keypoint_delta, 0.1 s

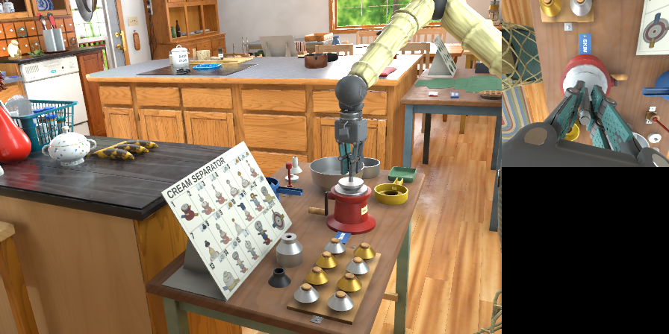R 265 484 1287, 1 100 0, -72 0 69, 15. Base. Camera 668, -2 34 94, 100 7 0

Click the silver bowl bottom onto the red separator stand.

R500500500509500492492500508 B500500500
